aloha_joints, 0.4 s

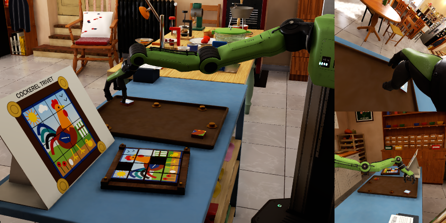R joints 55 49 38 -76 46, 508 -714 64, -1 0 -100, 12 -99 0, 55, tips 15 12 124, 24 82 126, 6 82 125, -10 40 66. Torso joints 587. Base. Camera 1559 374 605, -73 -57 -37, -62 79 1
[0.958, 0.863, 0.663, -1.328, 0.800, 0.58, 0.015, 0.012, 0.124, 0.024, 0.082, 0.126, 0.006, 0.082, 0.125, -0.010, 0.040, 0.066, 0.587, 0.000, 0.000, 0.000]

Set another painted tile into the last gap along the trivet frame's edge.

[0.967, 0.860, 0.650, -1.318, 0.798, 0.58, 0.015, 0.012, 0.124, 0.024, 0.082, 0.126, 0.006, 0.082, 0.125, -0.010, 0.040, 0.066, 0.587, -0.045, 0.001, -0.067]
